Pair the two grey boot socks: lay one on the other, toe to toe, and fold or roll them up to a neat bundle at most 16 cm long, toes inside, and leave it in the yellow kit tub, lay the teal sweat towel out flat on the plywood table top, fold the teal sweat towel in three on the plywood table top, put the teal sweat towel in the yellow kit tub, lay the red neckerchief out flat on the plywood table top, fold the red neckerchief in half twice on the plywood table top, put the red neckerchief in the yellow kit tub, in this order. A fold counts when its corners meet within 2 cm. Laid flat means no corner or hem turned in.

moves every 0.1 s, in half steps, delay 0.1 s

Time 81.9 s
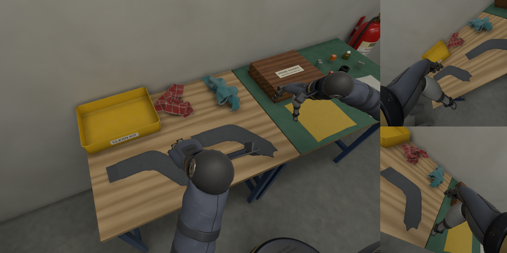C554 R588655383500600500460500592096t515488623i521606624m504606625r487607622l472604602e671642358 L501632313500600500540500408096t515512623i521394624m504394625r487393622l472396602e494632228

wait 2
Li501500500r500511501l500502501
Li502500500m501500500r500542494l502524507
Li502500500m502500500r502563467l506554496
Lr503549448l507560468
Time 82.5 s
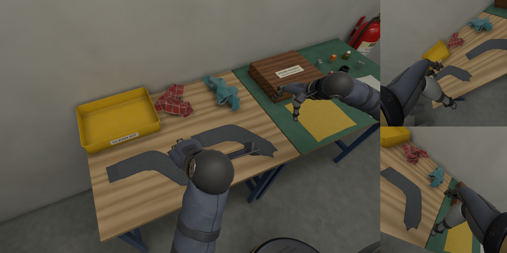C554 R588655383500600500460500592096t515488623i521606624m504606625r487607622l472604602e671642358 L501632313500600500540500408096t515512623i523395624m505394625r488439612l474425609e494632228

Ll505537455
Ll501510466
Ll500500486
Lr500500498l500498495
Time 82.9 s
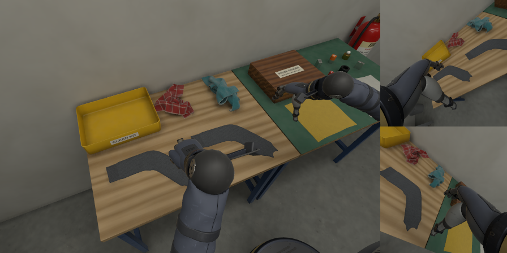C554 R588655383500600500460500592096t515488623i521606624m504606625r487607622l472604602e671642358 L501632313500600500540500408096t515512623i523394624m506394625r490460570l478462563e494632228

Lr500499496l500499497
Ri501500500r500489501l500498501
Ri502500500m501500500r500458494l502476507 Lr500500498
Ri502500500m502500500r502437467l506446496
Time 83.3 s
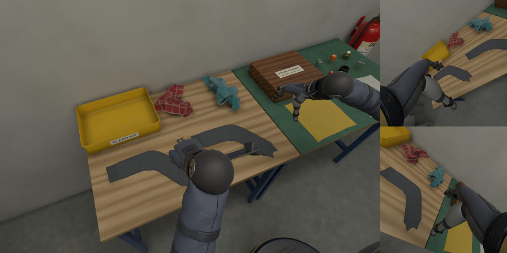C554 R588655383500600500460500592096t515488623i522605624m504606625r487588622l472597606e671642358 L501632313500600500540500408096t515512623i523394624m506394625r490459567l478461560e494632228

Rm502500500r503451448l507440468
Rl505463455
Rl501490466
hold
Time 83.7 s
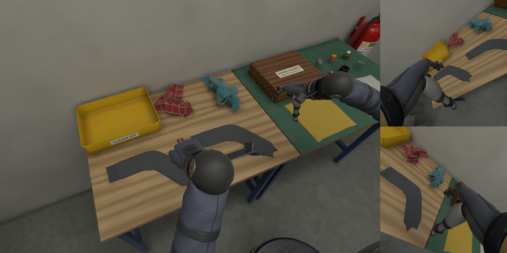C554 R588655383500600500460500592096t515488623i523606624m506606625r490540571l479538566e671642358 L501632313500600500540500408096t515512623i523394624m506394625r490460567l478461560e494632228

Rr500500498l500502495
Rr500501496l501501497 B500500503
B500500511
Rr500500498 B500500522
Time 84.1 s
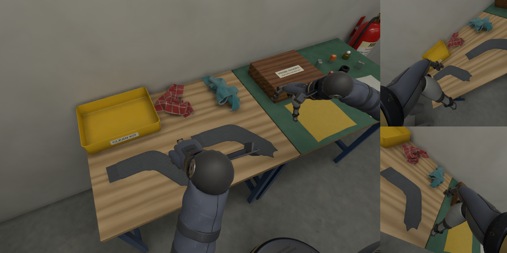C554 R587655383500600500459500591096t515488623i523606624m506606625r490540567l479539560e669642359 L500632311500600500541500409096t515512623i523394624m506394625r490460567l478461560e494632227

Rr500500499 L499500498 B500500534
R497500497 L497500495 B500500544
R497500497 B500500553
B500500561
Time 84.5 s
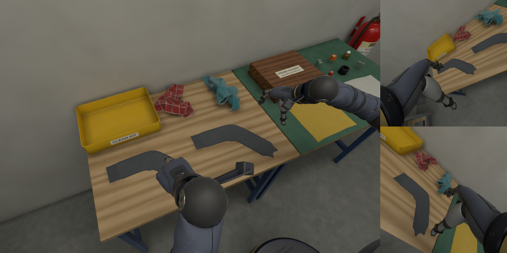C554 R569655376500600500448500586096t515488623i523606624m506606625r490540566l479539560e654642362 L492632294500600500552500415096t515512623i523394624m506394625r490460567l478461560e497632209

R499498498 L500500498 B500500568
B500500574
B500500577
B500500579
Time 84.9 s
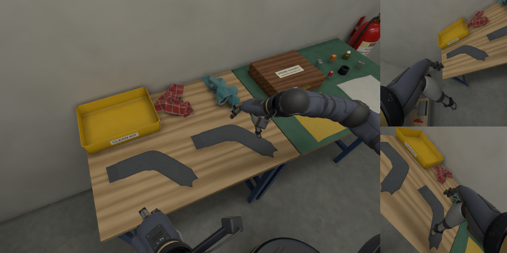C554 R541655358500600500431500573096t515488623i523606624m506606625r490540566l479539560e627642363 L484632262500600500569500428096t515512623i523394624m506394625r490460567l478461560e506632180

L500498498 B500500580
B500500580
R500500500 B500500578
B500500573
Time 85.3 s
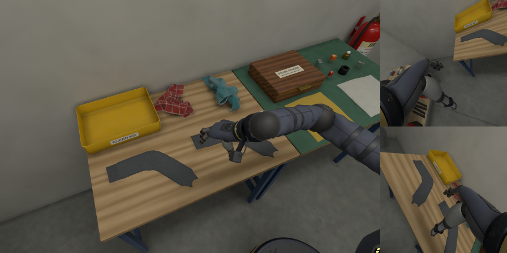C554 R515655332500600500416500554096t515488623i523606624m506606625r490540566l479539560e598642358 L482632225500600500584500446096t515512623i523394624m506394625r490460567l478461560e524632151

B500500567
L501500502 B500500560
R503500503 B500500552
B500500543
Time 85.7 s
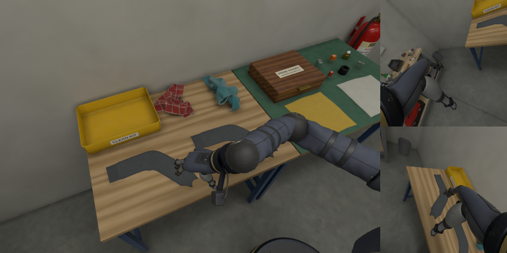C554 R500655309500600500408500538096t515488623i523606624m506606625r490540566l479539560e577642349 L487632197500600500592500462096t515512623i523394624m506394625r490460567l478461560e541632132

L499500504 B500500533
B500500522
R501500504 B500500510
L501498504 B505500502
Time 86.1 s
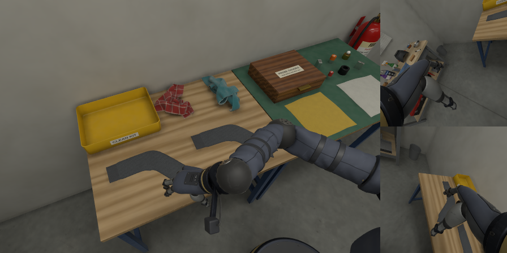C554 R495655299500600500405500531096t515488623i523606624m506606625r490540566l479539560e569642345 L490632187500600500595500469096t515512623i523394624m506394625r490460567l478461560e549632126

R501500504 B515500500
B528500500
B541500500
B551500500
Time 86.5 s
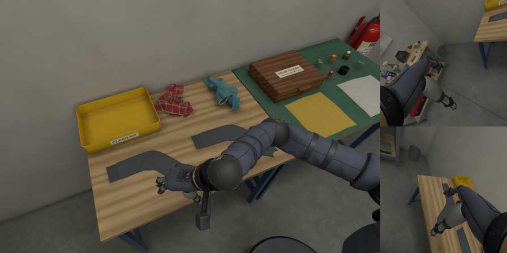C554 R486654303500600500405500531096t515488623i523606624m506606625r490540566l479539560e559642348 L481632191500600500595500469096t515512623i523394624m506394625r490460567l478461560e538632130

B558500500
B562500500
B563500500
B560500501
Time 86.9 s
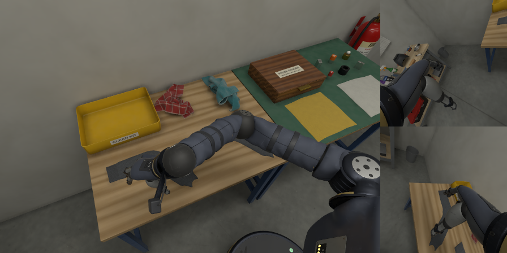C554 R461655311500600500405500531096t515488623i523606624m506606625r490540566l479539560e534642356 L456632199500600500595500469096t515512623i523394624m506394625r490460567l478461560e514632138

B553500501
B544500500
B533500500
B519500500
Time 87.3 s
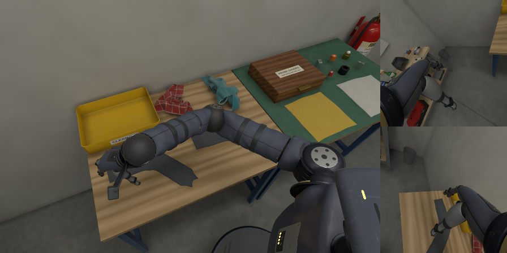C554 R441656317501600500405501531096t515488623i523606624m506606625r490540566l479539560e516642362 L436633205500600500595500469096t515512623i523394624m506394625r490460567l478461560e496632144

B507500498
B500500490
B499500478
L501500504 B499500464
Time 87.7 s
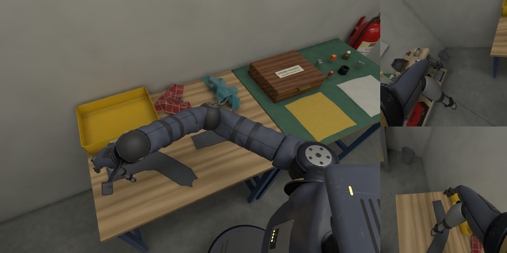C554 R443655321500600500406500534096t515488623i523606624m506606625r490540566l479539560e517642364 L435632209500600500594500466096t515512623i523394624m506394625r490460567l478461560e491632147

R498502508 B500500452
B500500442
L501498504 B500500434
R504498501 B500500428
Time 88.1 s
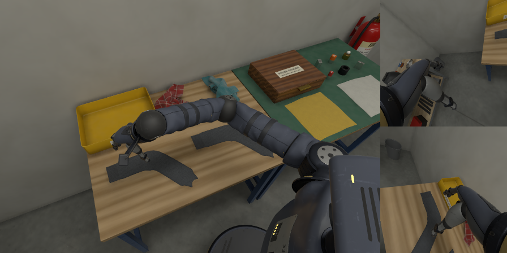C554 R455655343500600500413500549096t515488623i523606624m506606625r490540566l479539560e536642374 L428632235500600500587500451096t515512623i523394624m506394625r490460567l478461560e474632163

B500500424
B500500422
B500500423
R502500500 B500500427
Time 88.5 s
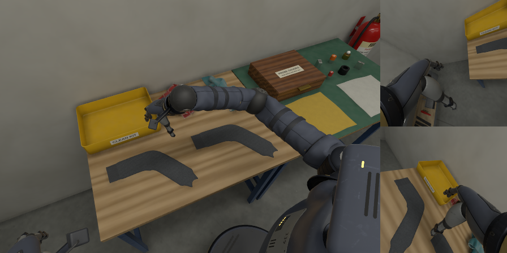C554 R478655370500600500426500567096t515488623i523606624m506606625r490540566l479539560e564642381 L427632270500600500574500433096t515512623i523394624m506394625r490460567l478461560e455632190

B500500434
B500500442
B500500451
R499500498 L499500498 B500500462
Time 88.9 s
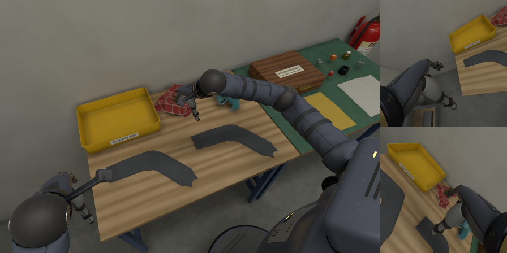C554 R500655386500600500439500579096t515488623i523606624m506606625r490540566l479539560e586642382 L432632297500600500561500421096t515512623i523394624m506394625r490460567l478461560e446632213

B500500475
R497498495 L499500496 B500500489
R495498495 L498500493
hold
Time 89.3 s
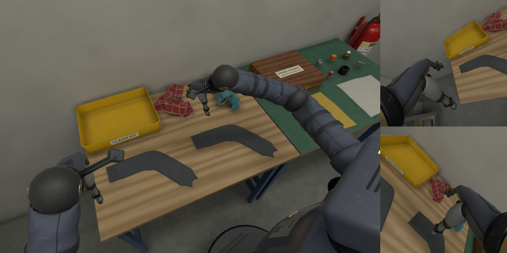C554 R506655389500600500443500582096t515488623i523606624m506606625r490540566l479539560e592642381 L434632303500600500557500418096t515512623i523394624m506394625r490460567l478461560e444632219

hold
L501500502
hold
hold
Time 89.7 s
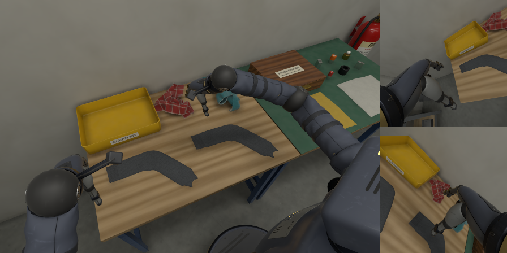C554 R506655389500600500443500582096t515488623i523606624m506606625r490540566l479539560e592642381 L434632303500600500557500418096t515512623i523394624m506394625r490460567l478461560e444632219

hold
R509504498500494500500t500502501i500497501m500498500 L508506508t500498501i500503501m500502500
R519508497500488500500t500503501i500495501l500500499 L518514519500502500500t500497501i500505501r500500499
R536516495500478500500t500508502i500494502m500496501r500500498l500500498 L532524535t500492502i500506502m500504501r500500498l501500498
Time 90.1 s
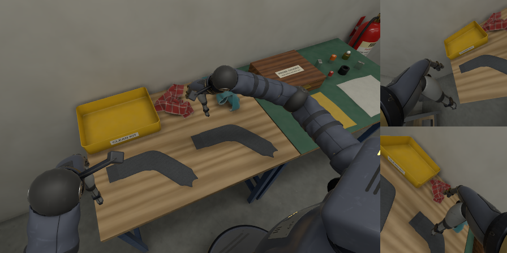C554 R507656389500600500440500580096t515489624i523602625m506605625r490540566l479539560e594643382 L436634304500600500557500418096t515511624i523398625m506395625r490460566l478461560e444632220

R548522491500470500500t500504501i500499500m500499500r500500499l500499500 L545530549500504500500t500496501i500501500m500501500r500500499l501500500
R556526491500466502500t499500500i500501500m500498500l500500501 L552538556500506500500t499500500i501499500m500501500
R558526490500464502500t500497499r500500501l500500501 L554542557t500503499r500500501
R559526488498462500500 L553540559502504500500
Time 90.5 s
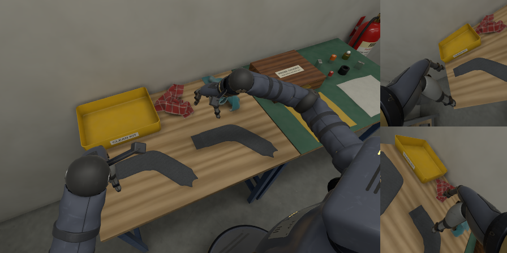C554 R518661387499600501422499563094t515492624i523601626m506602626r490540566l479539560e609649384 L446641316500600500554500416095t515508624i524399626m506397626r490460566l479461560e442634228

R557526488498462500500 L553540559502506500500
R556528490500462500500 L554542557
R558530490500462500500 L552544556500504500500e500510556
R558530490498462500500 L552544556500506500500e501510552
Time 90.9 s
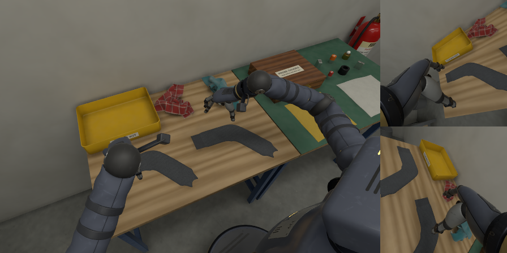C554 R531667384499600501408499538096t515491624i523602626m506602626r490540566l479539560e625654383 L457650328500600500551500414096t515509624i524398626m506397626r490460566l479461560e442637240

R556530490498462500500 L552546556
R554530489500464500500 L552548556502504500500
R554530489500464502500 L552546556502506500500
R556532490498462501500 L552546556
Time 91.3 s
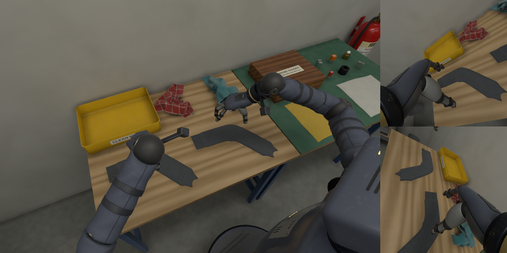C554 R543673382499600500401499512096t515491624i523602626m506602626r490540566l479539560e640657379 L468660341500600501548501412096t515509624i524398626m506397626r490460566l479461560e443641252

R556530490498462500500 L552546556500504500500
R556532490500462500500 L552546556500504500500
R556532490500462500500 L550548554500506500500
R556532490500462500500 L550548554502506500500e523518555
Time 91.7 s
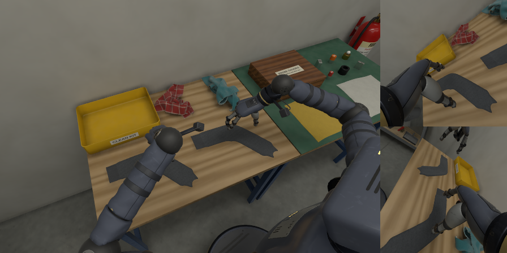C554 R555680380499600500401499483096t515491624i523602626m506602626r490540566l479539560e652658374 L479671353500600500545500411096t515509624i524398626m506397626r490460566l479461560e447646266

R554530491500462500500 L550546556502504500500
R554532491500462500500 L550548556502504500500
R554534491498462500500 L550550554502504500500
R554536489498464500500 L548552554502504500500
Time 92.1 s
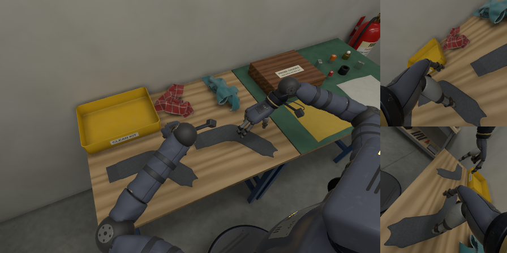C554 R567687378498600499410498457096t515491624i523602626m506602626r490540566l479539560e661657369 L490681365499600501542501409096t515509624i524398626m506397626r490460566l479461560e453651278

R552536489500464500500 L549552552500506500500
R552536491500462500500 L549552552500506500500
R552536491500462500500 L549552552502504500500e540520545
R550534490500464500500 L547552551502504500500e541518543
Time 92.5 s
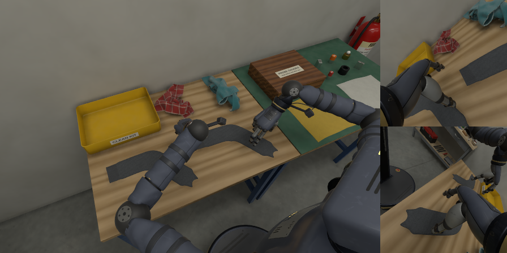C554 R578695376498600499425498434096t515491624i523602626m506602626r490540566l479539560e666656365 L500692376500600501539501408096t515509624i524398626m506397626r490460566l479461560e462656288

R546532491500466500500e515490491 L542546546502504500500e540518539
R537524493500474500500 L532536535
R522514495500484500500 L521522524502502500500
R511508497500492498500 L508510510
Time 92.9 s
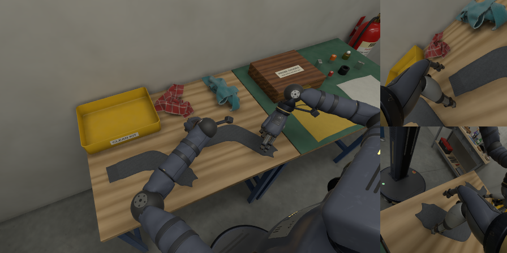C554 R586700374498600498439498421096t515491624i523602626m506602626r490540566l479539560e669654364 L507700385499600501537501407096t515509624i524398626m506397626r490460566l479461560e469659295

L501502502
hold
hold
R500506500 L500506500
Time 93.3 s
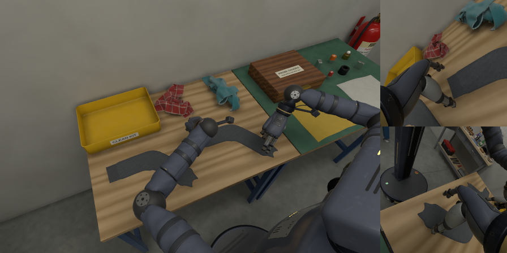C554 R586701374499600499440498420096t515491624i523602626m506602626r490540566l479539560e669655364 L507701385499600502536502407096t515509624i524398626m506397626r490460566l479461560e469659295

R500514500 L502514500
R501526502 L504526501
R501534502 L503534503
R501538502 L501538504500502500500
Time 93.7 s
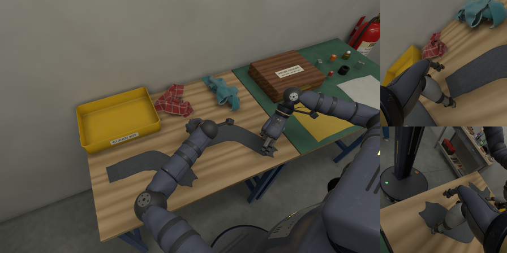C554 R586706375499600499440498420096t515491624i523602626m506602626r490540566l479539560e669656363 L508706385499600501536502407096t515509624i524398626m506397626r490460566l479461560e470662295

R501538504 L503538505
R503538503 L503538503
R503536503 L503536503
R501528502 L502528500
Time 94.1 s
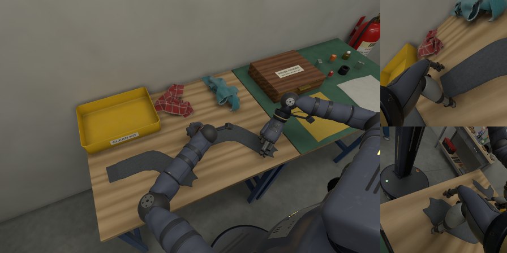C554 R587714375499600499440498420096t515491624i523602626m506602626r490540566l479539560e668658363 L508714386499600501535502406096t515509624i524398626m506397626r490460566l479461560e472666295

R500520500 L502520500
hold
R500502500
Rm500501500 L500502500m501501500
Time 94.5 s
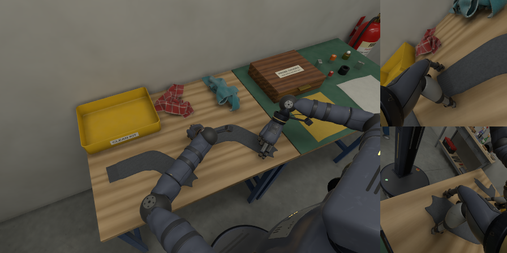C554 R587716376499600499440498420096t515491624i523602626m506602625r490540566l479539560e668659363 L509716386499600502535502406096t515509624i524398626m506397625r490460566l479461560e472667295

hold
hold
R500490500t500501500 L500492500t500499500e496488501
R500482500t500507501i500498500m500496500 L500482500t500493501i500502500m500505500
R500484500t500514501i500491500m500488500 L500484500t500486501i500509500m500512500
